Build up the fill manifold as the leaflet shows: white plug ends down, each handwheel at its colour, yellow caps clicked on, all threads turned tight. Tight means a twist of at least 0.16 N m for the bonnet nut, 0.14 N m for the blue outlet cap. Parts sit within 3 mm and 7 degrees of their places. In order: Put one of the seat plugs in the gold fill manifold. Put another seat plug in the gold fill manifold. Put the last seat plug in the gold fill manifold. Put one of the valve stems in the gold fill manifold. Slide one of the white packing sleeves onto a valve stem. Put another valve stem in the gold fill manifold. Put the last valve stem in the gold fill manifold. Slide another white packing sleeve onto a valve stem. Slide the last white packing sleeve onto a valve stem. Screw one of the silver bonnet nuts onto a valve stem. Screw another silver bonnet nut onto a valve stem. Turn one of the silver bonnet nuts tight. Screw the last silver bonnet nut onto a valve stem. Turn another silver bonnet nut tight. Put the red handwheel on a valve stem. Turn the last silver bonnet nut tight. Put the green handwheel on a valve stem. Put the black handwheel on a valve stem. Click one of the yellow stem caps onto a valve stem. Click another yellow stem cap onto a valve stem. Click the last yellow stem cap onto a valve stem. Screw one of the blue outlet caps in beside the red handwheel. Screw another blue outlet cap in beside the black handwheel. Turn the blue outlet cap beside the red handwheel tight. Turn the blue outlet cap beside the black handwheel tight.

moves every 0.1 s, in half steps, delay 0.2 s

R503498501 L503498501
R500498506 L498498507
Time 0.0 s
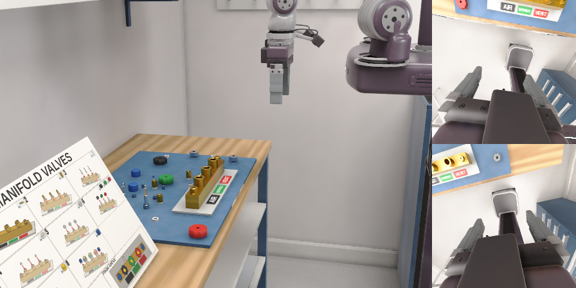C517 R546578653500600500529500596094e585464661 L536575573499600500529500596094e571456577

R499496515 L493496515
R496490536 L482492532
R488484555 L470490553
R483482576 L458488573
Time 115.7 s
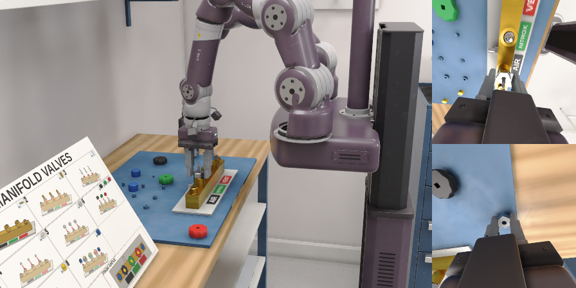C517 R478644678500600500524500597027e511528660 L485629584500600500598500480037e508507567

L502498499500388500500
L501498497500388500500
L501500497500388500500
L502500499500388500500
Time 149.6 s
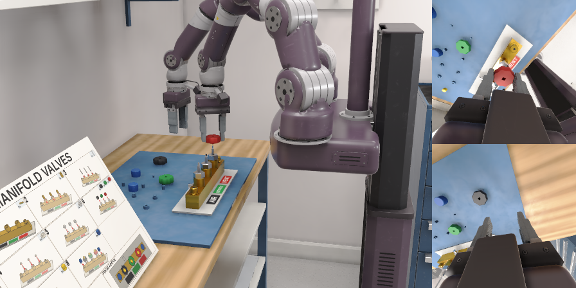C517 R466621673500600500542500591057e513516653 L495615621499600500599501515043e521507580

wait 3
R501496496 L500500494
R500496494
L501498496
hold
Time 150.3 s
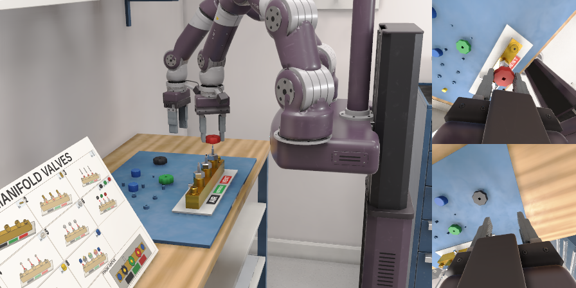C517 R466621673500600500542500591057e513516653 L495615621499600500599501515043e521507580

hold
L501502497
L501508497
L501518497
L501524497
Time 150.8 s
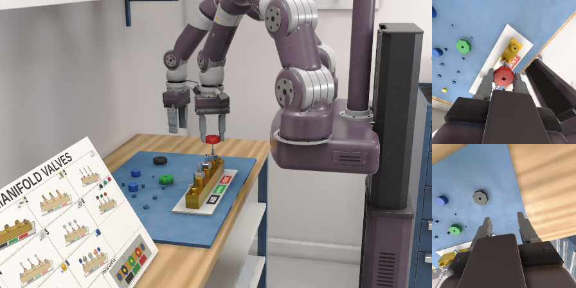C517 R466621673500600500542500591057e513516653 L495615621499600500599501515043e521507580

L501528497
L501528497
L501520497
L501512497
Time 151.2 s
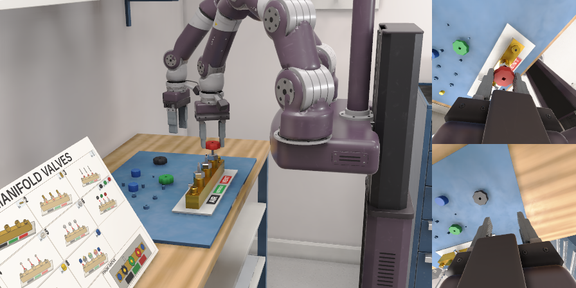C517 R466621673500600500542500591057e513516653 L495620621499600500599501515043e519510582

hold
hold
hold
L501500497500500500511
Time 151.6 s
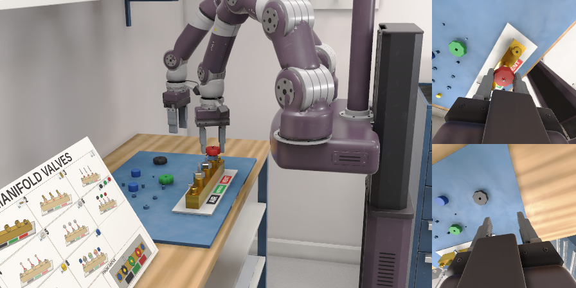C517 R466621673500600500542500591057e513516653 L495624621499600500599501515043e518512584

hold
hold
hold
hold
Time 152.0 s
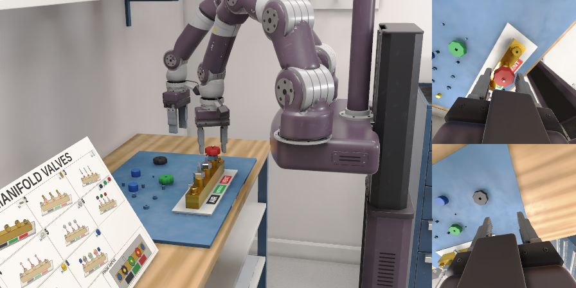C517 R466621673500600500542500591057e513516653 L495624621499600500599501515054e518512584

hold
L501490497
L501478497
L501466497
L499458498
L487462498
L467478496499502498500
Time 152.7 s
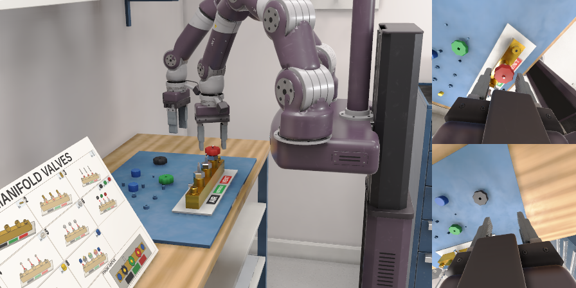C517 R466621673500600500542500591057e513516653 L495620621499600500599501515054e519509582

L442492495499504498503
L415498497500504500500
L398508495501504502500
L391520495501504502500
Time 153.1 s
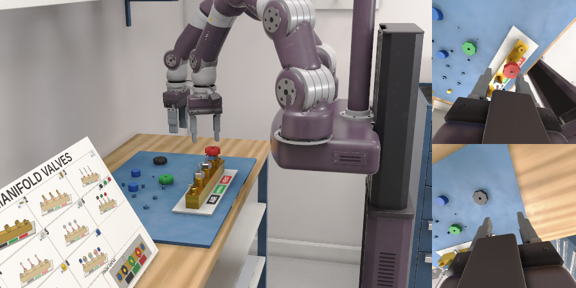C517 R466621673500600500542500591057e513516653 L487615620500600500599500513057e516508580

L406538494501504502500
L429560495501504502500
L457570497
L480572498
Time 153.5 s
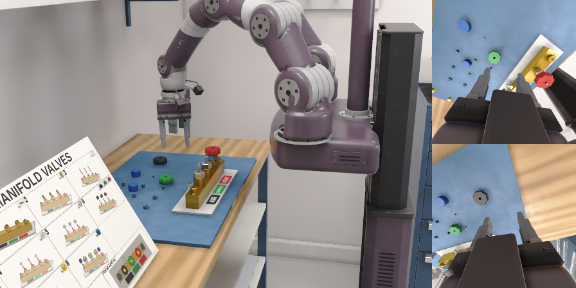C517 R466621673500600500542500591057e513516653 L466620619501600500599499510057e504517581

L495562497
L501542497
L502522499
hold
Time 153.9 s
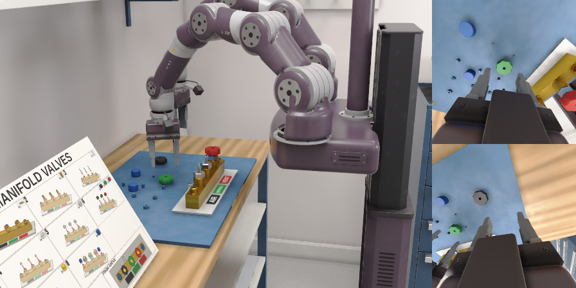C517 R466621673500600500542500591057e513516653 L459634619500600500600500509057e497529584

hold
hold
hold
hold
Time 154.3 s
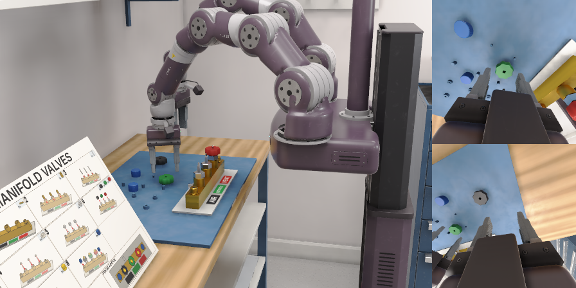C517 R466621673500600500542500591057e513516653 L459637619500600500600500509057e496531585

R494506494 L503506497
R485516486 L503514497500502500500
R469530474 L501524497
R455544464 L501532497
R449552459 L501528497
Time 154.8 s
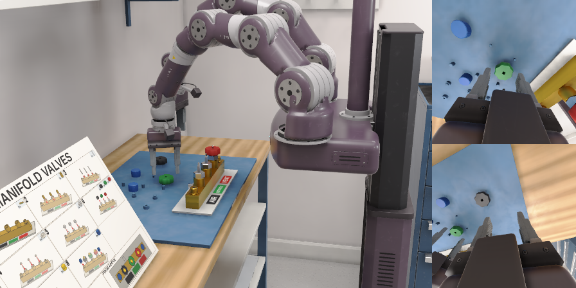C517 R463624671500600500542500591057e511518653 L460639619499600500600500508057e496532585

R451550459 L501518497
R463536468 L501506497
R477522480
R493508490 L504498499
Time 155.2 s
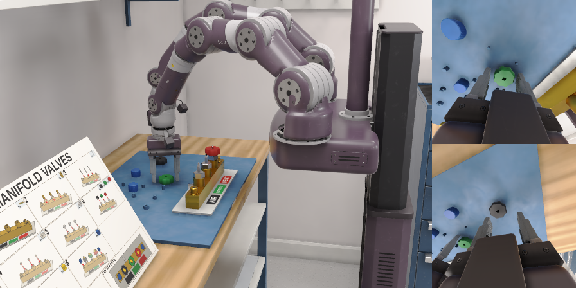C517 R453634663501600500542500591057e503529649 L459645619500600500600500508057e495536586

hold
R501498497
L501498497500500500481
hold
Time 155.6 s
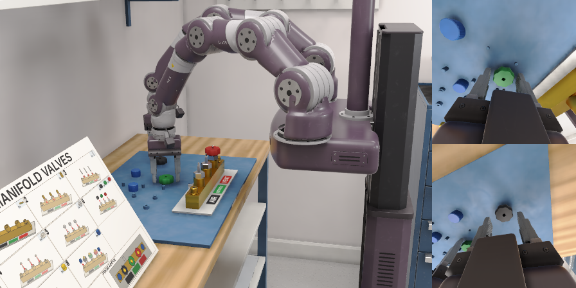C517 R451636661500600500542500591057e501532648 L460645619500600500600500508057e495536586

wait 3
L501498497500500500494
hold
hold
R501506497 L502488499
R502514499 L502476499
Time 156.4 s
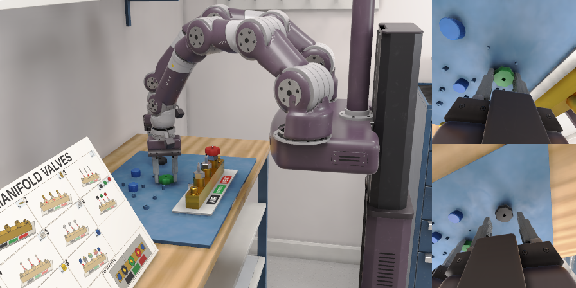C517 R451637661500600500542500591057e501532648 L460645619500600500600500508043e495536586

R502524499 L501454497
R502530499 L503432497
R501528497 L516414491
R501518497 L531406484500498500500
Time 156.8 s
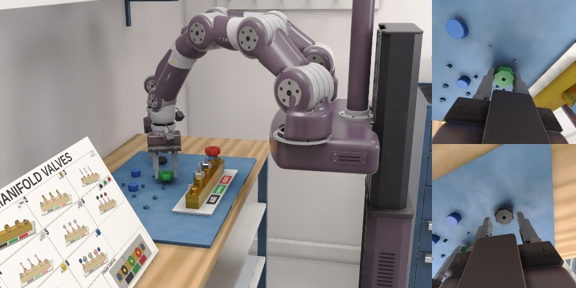C517 R451640662500600500542500591057e500535648 L460640619499600500600501508043e496533585

L550410472500496500500
R501500497500502500482 L567422460499496498500
L581444451499496498500
L587464449499494498500
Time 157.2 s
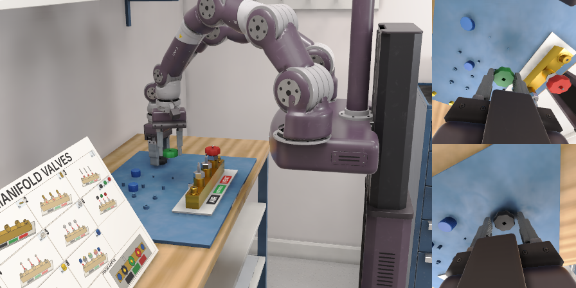C517 R451645661500600500542500591057e499538648 L465622616498600501600501510043e504517580

L582482453
L569496459497496497500
R502498499501500502494 L550506472
L530510482499498498500
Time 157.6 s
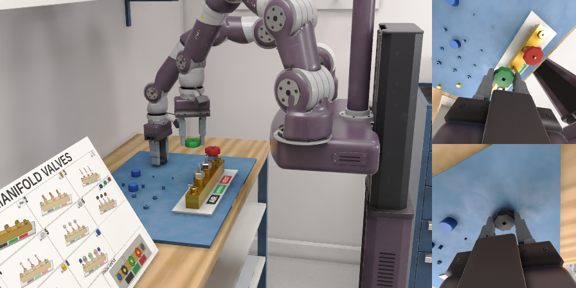C517 R451645661500600500543500590044e499539648 L482613607498600502599501513043e516504572

L516506491
hold
hold
hold
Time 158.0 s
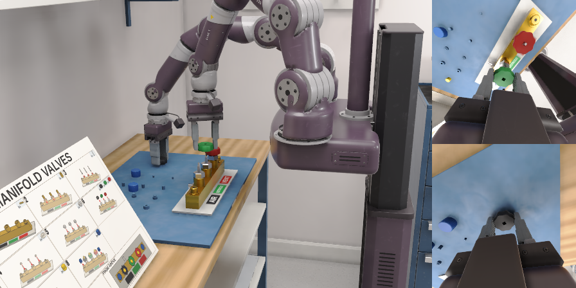C517 R451645661499600500543501590044e499538648 L490615603500600501599500514043e519502570

hold
hold
hold
L502500499
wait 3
L502502499
L502508499
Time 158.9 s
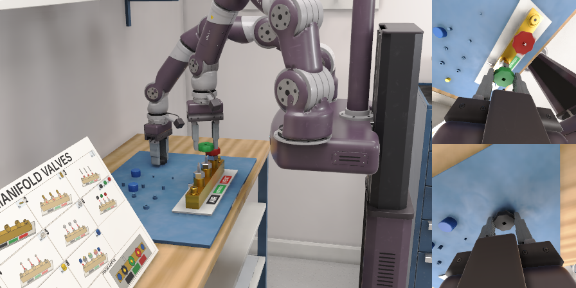C517 R451645661499600500543500590044e499538648 L490615603500600501599500514043e519503570

L502518499
L502524499
L502528499
L501528497
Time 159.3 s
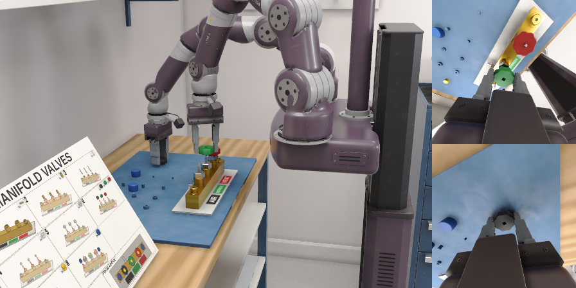C517 R451645661499600500543500590044e499538648 L490618603500600500599500514043e518504571

L501520497
L503512497
L502506499
hold
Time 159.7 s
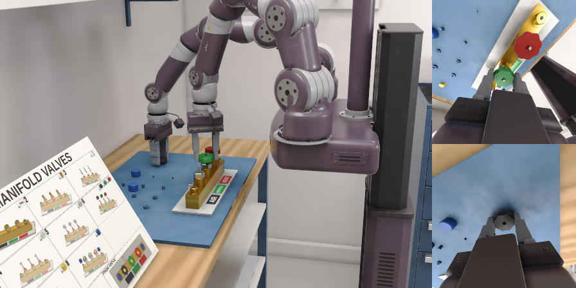C517 R451645661499600500543500590044e499538648 L490623603500600500599500515043e515507574

hold
hold
L501500497500500500511
hold
hold
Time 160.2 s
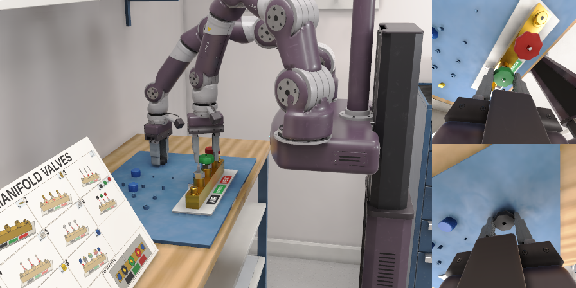C517 R451645661499600500543500590044e499538648 L490624603500600500599500514043e515508574

L502498499
hold
hold
L501494497
L501488497
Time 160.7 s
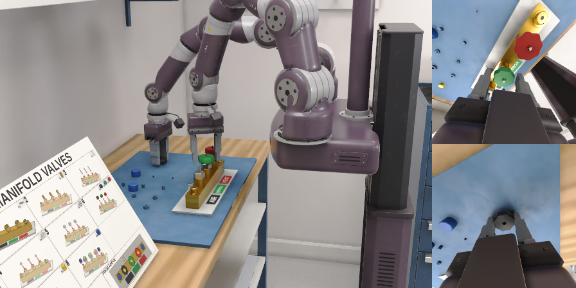C517 R451645661499600500543500590044e499538648 L490624603500600500599500514054e515508574

L502478499
L502468499
R503494497 L499464496
R504488492 L493468492500498500500
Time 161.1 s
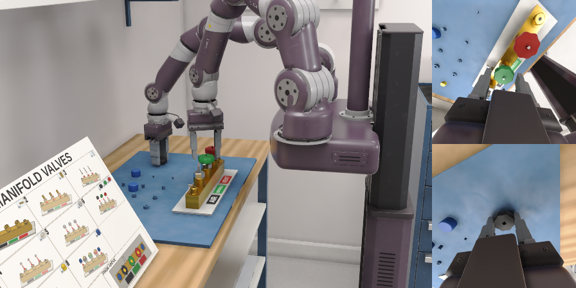C517 R451645661499600500543500590044e499538648 L490621603500600501599500514054e516506573

R508478479 L479478481500494500500
R518466459502502499500 L458490467500492500500
R529452434501504497500 L434496452500488500477
R539438410499508498500 L417502436500484500500
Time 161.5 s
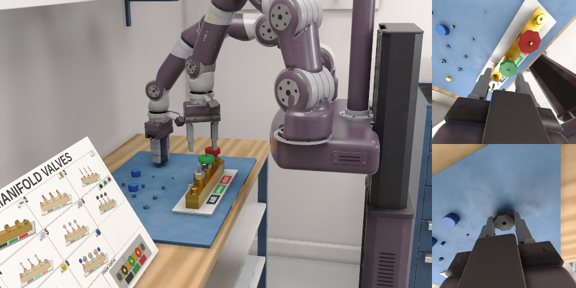C517 R452642659499600500543500590044e500536647 L486615600500600501599500517054e517503570

R546430393497508499500 L406508427501482502500
R550426386497508499500 L401516424499482503500
R552428385499508498500 L401526426499480503500
R551434383499508498500 L399534427499480503500
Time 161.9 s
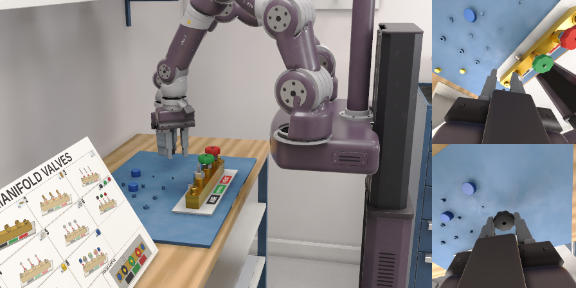C517 R460629639499600501548500588044e506521636 L468616587500600501596499528031e508505563

R551444383497510497500 L399542425499480503500
R552456385497510497500 L399550425499482503500
R552472385497508499500 L399550425499482503500
R550486386497508499500 L401546426497480503500
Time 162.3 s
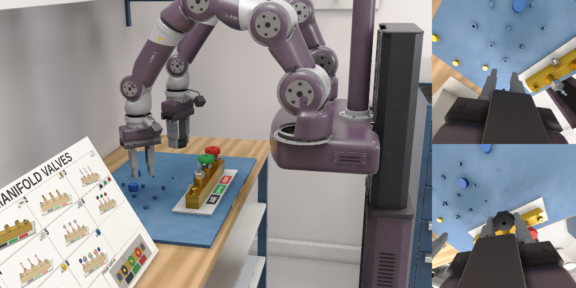C517 R471616614499600501554500584044e517508623 L446624570500600501591499542031e493514557

R546494395499508498500 L407540431497482503500
R541500411499506498500 L418534440499484503500
R531504433497504499500 L437524453499488504500
R521508460497504499500 L459514469499492504500
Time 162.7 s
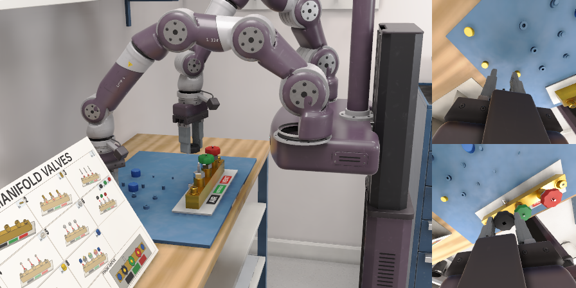C517 R481613591499600501559499581044e524504611 L426634555501600500584499554031e479529548

R513506481 L477508486
L492502496499498503500
hold
L503498501
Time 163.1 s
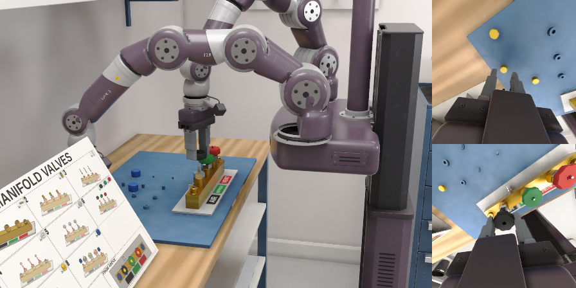C517 R485614583500600500560500580044e526505606 L418637549500600501582500558031e474538544

R502498499
hold
hold
hold
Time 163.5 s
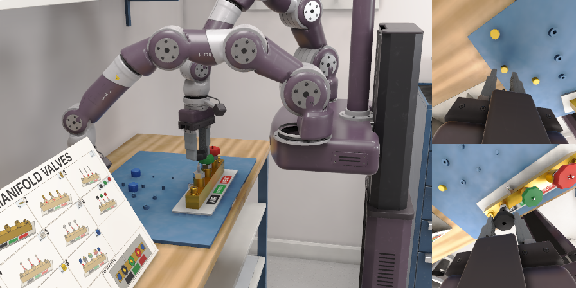C517 R485614583500600500560500580044e526505605 L418637549499600500581501558031e474538544

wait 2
R503498503 L503496503
R504500505
hold
R503498503
hold
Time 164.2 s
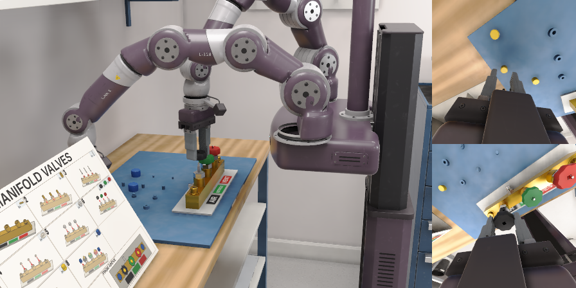C517 R485615584500600500560500580044e526505606 L418637549499600500581501558031e474538544

hold
R503502501 L503506501
R504508499 L503514501
R504518499 L503528501
R503526501 L503534501
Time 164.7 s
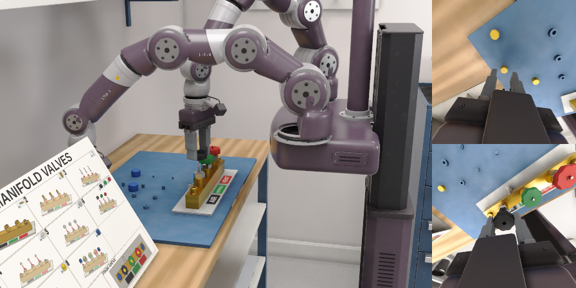C517 R485615584500600500560500580044e526505606 L418638549499600500581501558031e474538544

R503528501 L503530501
R503526501 L503518501
R503520503 L503508501
R503512503 L503500501
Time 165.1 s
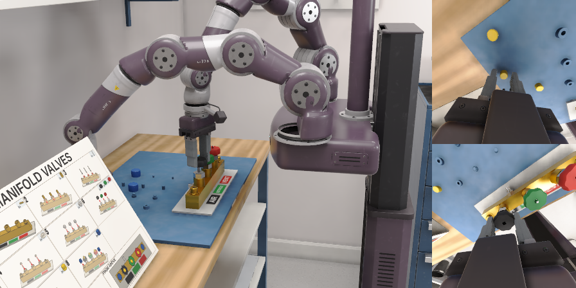C517 R485620584500600500560500580044e523508604 L418644549499600500581500558031e473543544

R503504501
hold
hold
L503498501500500500469
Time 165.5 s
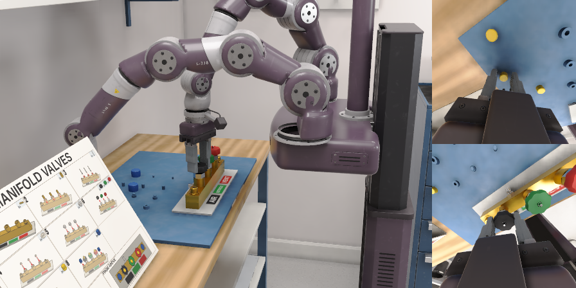C517 R485623584500600500560500580044e522510604 L418646549499600500581501558031e473544544

hold
hold
hold
hold
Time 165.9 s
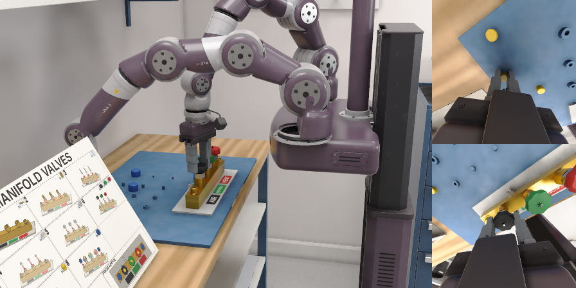C517 R485623584500600500560500580044e522510603 L418646549499600500581500558016e473544544

hold
R503498501498500501511
hold
hold
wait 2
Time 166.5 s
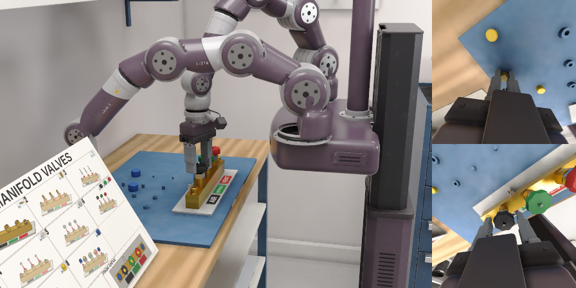C517 R485623584500600499560501580055e522510604 L418646549499600500581500558016e473544544

hold
R503492501
R503480501
R503466501
R503458503
R503462516502496499500 L508490506
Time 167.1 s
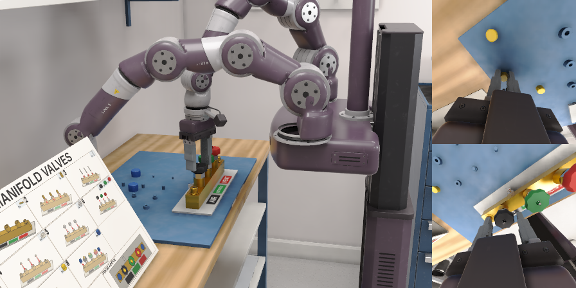C517 R485621584500600499560501580055e523509604 L418646549499600500581500558016e473544544

R503480537502492499500 L515480514
R503492562500488500487 L532460530
R505498589500482500500 L551434547
R505498610500478500500 L571412564
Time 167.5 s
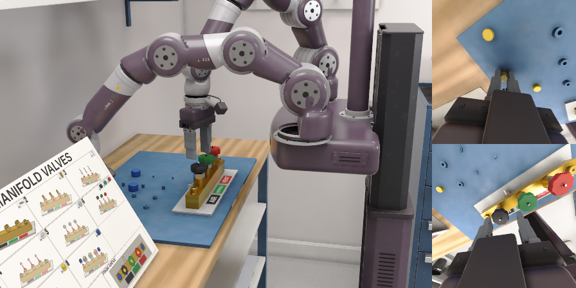C517 R485615587500600500558500582055e526505608 L419644550499600500581501558016e473542545

R505498622500476500500 L587398575
R504498625503474501500 L594398579
R504500627503474501500 L596406583
R504502625502474499500 L596430583
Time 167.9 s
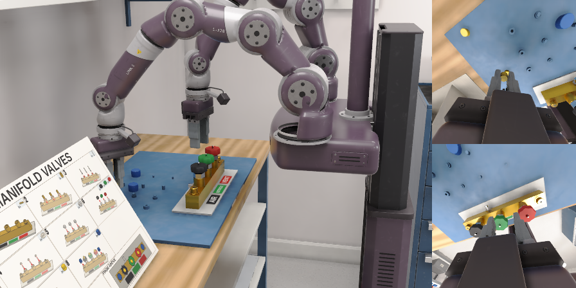C517 R485614612500600499542501591042e526502619 L435624565497600500581502558016e484523552

R502504625502474499500 L594454584
R502508625504474501500 L593476582
R503516627504474501500 L596490583
R503522616503476501500 L595496581
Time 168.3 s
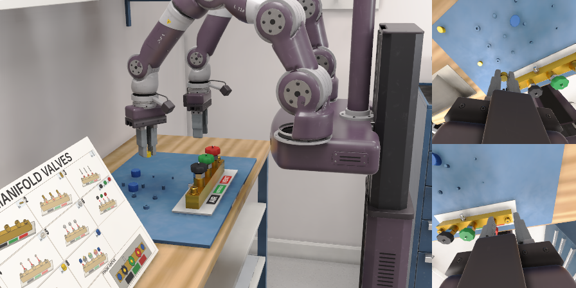C517 R485615639500600498524502597042e526502633 L454611583498600500581502558016e500508560

R503524604503480501500 L594498584
R504518578504484501500 L593500582
R502512552504488499500 L595500581
R502506527 L589498575
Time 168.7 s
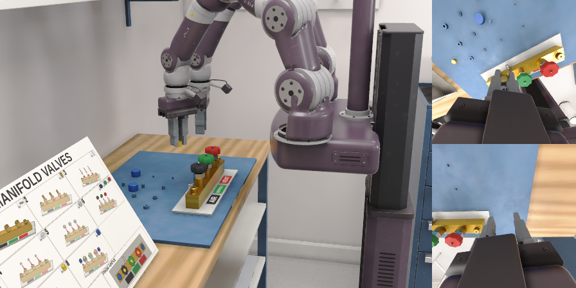C517 R485620663500600499508501600042e524506647 L474611602498600500581501558016e511504568

R501502510 L578498568
L560498550
L540500533
L522500518
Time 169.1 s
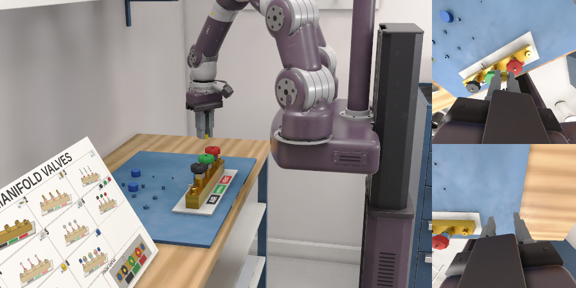C517 R485621669500600500504500600042e523508651 L491611618499600500581501558016e519504576

hold
hold
L501498497
hold
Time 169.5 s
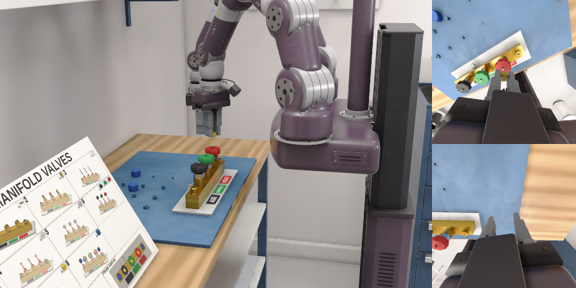C517 R485621669500600500504500600042e522508651 L495611621499600501581500558016e522505579

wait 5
R500498494 L500500494
hold
hold
hold
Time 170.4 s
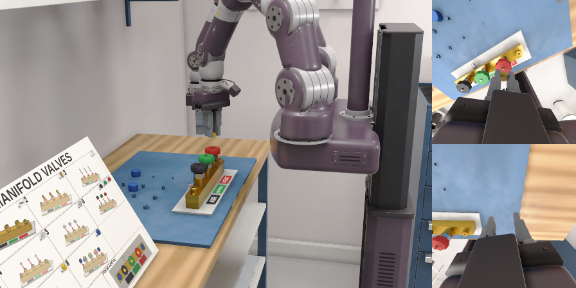C517 R485621668500600500504500600042e522508651 L495611621500600501581500558016e521505579

L501502497
L501510497
L501520496
L501528497
L499532498
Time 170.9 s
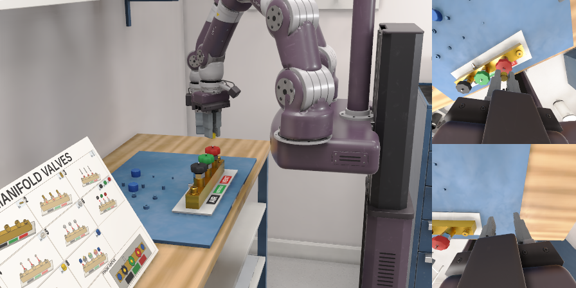C517 R485621668500600500504500600042e522508651 L495612621500600501581500558016e521505579

L501532497
L501526497
L503516497
L503512495
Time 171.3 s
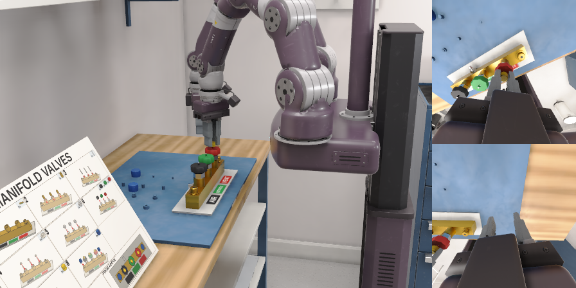C517 R485621668500600500504500600042e522508651 L494618621500600500581500558016e519509582

hold
L501506496
L501500496
L501494496
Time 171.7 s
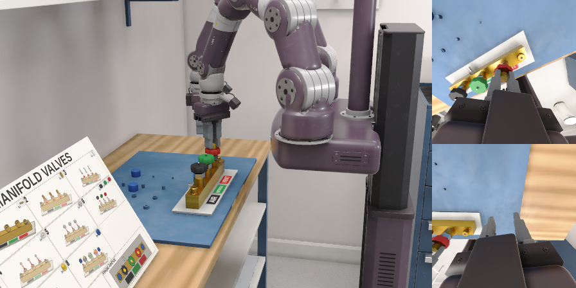C517 R485621668500600500504500600042e522508651 L495620621499600501581500558016e519510582

L501488497
hold
hold
hold
